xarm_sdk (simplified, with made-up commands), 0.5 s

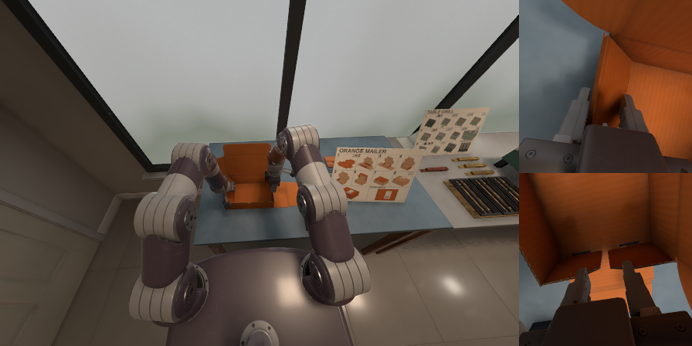R 504 -125 87, 0 0 -100, 100 -7 0, 43. L 526 114 55, 43 -5 -90, -3 -100 4, 40. Base. Camera 14 -6 859, 60 -6 -80, -9 -100 0
right.set_servo_cartesian([503.5, -124.6, 86.7, 180.0, 0.1, 86.0])
right.set_gripper_position(387)
left.set_servo_cartesian([526.2, 114.4, 54.5, 177.5, -25.8, -0.7])
left.set_gripper_position(361)
base.move(0.0, 0.0, 0.0)

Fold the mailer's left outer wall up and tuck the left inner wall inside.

right.set_servo_cartesian([502.2, -125.9, 76.9, 180.5, 0.3, 85.7])
right.set_gripper_position(400)
left.set_servo_cartesian([528.2, 115.4, 34.9, 182.1, -25.6, -2.7])
left.set_gripper_position(334)
base.move(-0.1, -0.1, 0.0)
